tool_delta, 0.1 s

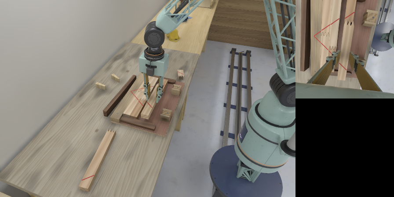R 28 694 806, 0 100 0, 94 0 -34, 38. Base. Camera 786, 0 66 75, 100 0 0

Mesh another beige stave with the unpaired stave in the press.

R500499504500500500462 B500500500
